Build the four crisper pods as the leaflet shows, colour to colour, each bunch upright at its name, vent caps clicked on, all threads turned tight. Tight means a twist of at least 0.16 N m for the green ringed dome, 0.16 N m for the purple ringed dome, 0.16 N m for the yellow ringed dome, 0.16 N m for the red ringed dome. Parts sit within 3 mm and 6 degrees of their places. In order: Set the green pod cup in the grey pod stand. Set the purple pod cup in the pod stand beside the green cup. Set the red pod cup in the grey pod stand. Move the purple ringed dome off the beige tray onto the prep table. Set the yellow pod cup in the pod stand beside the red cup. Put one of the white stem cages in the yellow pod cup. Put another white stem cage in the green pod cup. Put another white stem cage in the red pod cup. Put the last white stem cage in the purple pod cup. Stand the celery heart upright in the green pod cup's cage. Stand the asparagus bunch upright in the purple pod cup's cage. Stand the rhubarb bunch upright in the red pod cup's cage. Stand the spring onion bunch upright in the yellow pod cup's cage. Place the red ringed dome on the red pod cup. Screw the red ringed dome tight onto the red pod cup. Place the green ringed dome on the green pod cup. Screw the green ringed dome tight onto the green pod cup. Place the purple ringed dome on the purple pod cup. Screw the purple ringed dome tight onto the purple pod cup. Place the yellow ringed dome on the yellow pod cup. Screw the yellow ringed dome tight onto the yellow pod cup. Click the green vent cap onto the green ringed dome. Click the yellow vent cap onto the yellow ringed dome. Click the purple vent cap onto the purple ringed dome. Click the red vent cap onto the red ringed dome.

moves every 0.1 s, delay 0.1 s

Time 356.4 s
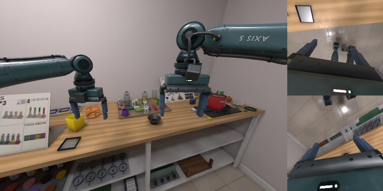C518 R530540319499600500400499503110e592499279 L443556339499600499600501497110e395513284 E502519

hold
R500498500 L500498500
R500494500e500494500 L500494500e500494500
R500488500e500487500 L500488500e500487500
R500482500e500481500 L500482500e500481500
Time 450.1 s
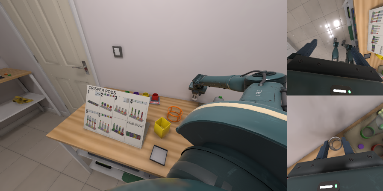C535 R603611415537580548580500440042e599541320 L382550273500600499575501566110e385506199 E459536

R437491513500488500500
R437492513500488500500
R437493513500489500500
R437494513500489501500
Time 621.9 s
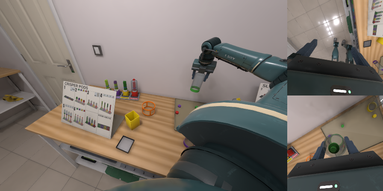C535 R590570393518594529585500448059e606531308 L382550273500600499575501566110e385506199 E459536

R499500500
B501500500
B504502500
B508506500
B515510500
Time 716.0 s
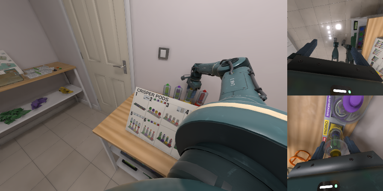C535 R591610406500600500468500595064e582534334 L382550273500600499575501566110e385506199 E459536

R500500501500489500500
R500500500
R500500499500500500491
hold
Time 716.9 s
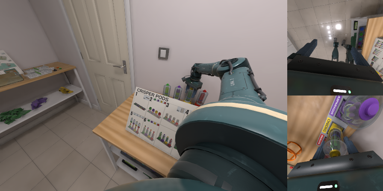C535 R591610406500600500465500594058e583534334 L382550273500600499575501566110e385506199 E459536

R500500500500518500500
R500500500500534500500
R500500500500542500500
R500500500500543500500
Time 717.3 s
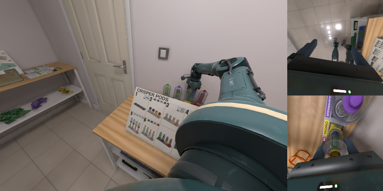C535 R591610406500600500505500600058e582534335 L382550273500600499575501566110e385506199 E459536

R501500500500543499500e500501500
R501500500500543499500
R501500499500544500500
R500500499500541500500
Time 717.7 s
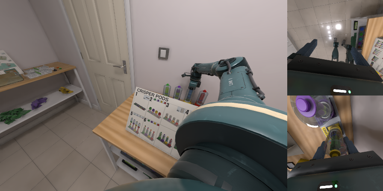C535 R591610406499600500570501571058e582534335 L382550273500600499575501566110e385506199 E459536

R500500500500526499500
hold
hold
hold
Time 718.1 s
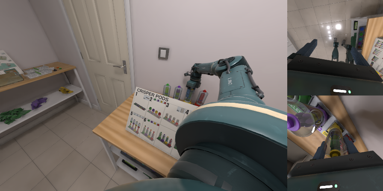C535 R591610406500600500580500560057e581533335 L382550273500600499575501566110e385506199 E459536

R500500500500514500500
R500500500501525500500
R500500500501519500500
hold
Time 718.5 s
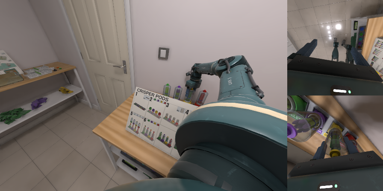C535 R591610406500600500592500540057e581533335 L382550273500600499575501566110e385506199 E459536

R500500501500502500500
hold
hold
R500500500500501500514
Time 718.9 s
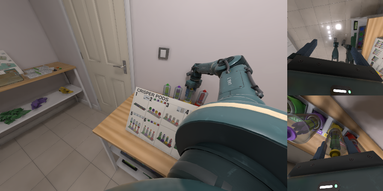C535 R591610406500600500592500540057e581533335 L382550273500600499575501566110e385506199 E459536

hold
hold
hold
R500499500
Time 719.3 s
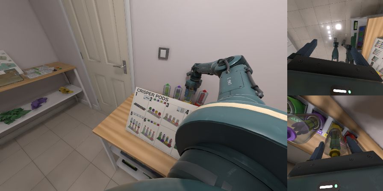C535 R591610406500600500592500539071e581533335 L382550273500600499575501566110e385506199 E459536

R500493500
R500483500
R500468499
R499456497
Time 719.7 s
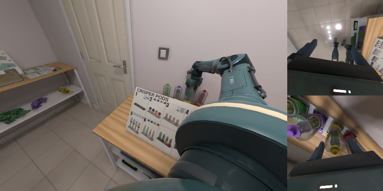C535 R591603406500600500592500539071e583530333 L382550273500600499575501566110e385506199 E459536

R497453493
R496456489
R494468485
R492484481
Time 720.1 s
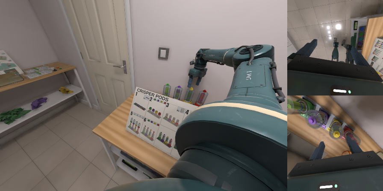C535 R589585401500600500592500539071e589522327 L382550273500600499575501566110e385506199 E459536

R493501484500500500500
R496511491
R499510496
hold
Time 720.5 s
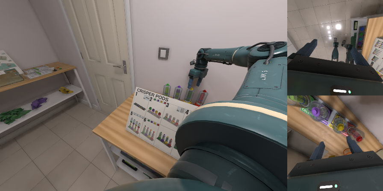C535 R587587396500600500592500539071e593521322 L382550273500600499575501566110e385506199 E459536

R500500500
hold
B499500500
B493497493
B481491478
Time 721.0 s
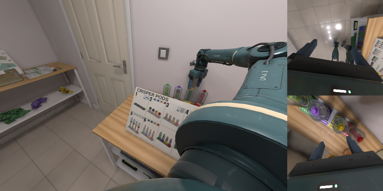C535 R588587396500600500592500539071e593521322 L382551273500600499575501566110e385506199 E459536

B467484462
B457480451
B453478448
B457480452
